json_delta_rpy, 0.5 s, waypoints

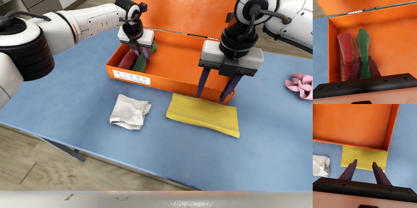R 431 -173 98, 0 0 -100, -29 -96 0, 61. L 720 57 27, 39 -12 -91, -29 -96 0, 26. Base. Head 0 55. Camera 142 0 460, 57 0 -82, 0 -100 0

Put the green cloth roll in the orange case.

{"right": {"position": {"x": -0.1, "y": 0.0, "z": 0.1}}, "left": {"position": {"x": 2.7, "y": 6.7, "z": -3.6}, "grip": 0.15}, "base": {"forward": 0.0, "left": -0.1, "turn_left": 0.0}}
